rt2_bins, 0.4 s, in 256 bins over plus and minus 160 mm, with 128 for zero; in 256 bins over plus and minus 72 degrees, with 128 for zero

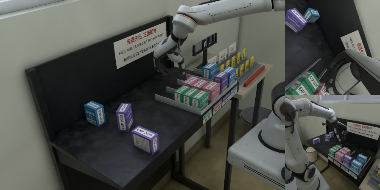R 515 128 146, 1 -43 -90, 94 30 -13, 61, tips 21 26 177, 33 107 178, 9 108 178, -14 57 94, -31 55 84. Base. Camera -262 942 651, 68 -55 -48, -66 -75 -8

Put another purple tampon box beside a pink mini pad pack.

0 129 214 128 142 134 137 142 128 128 128 128 128 128 128 128 128 128 128 128 128 128 128 128 128 128
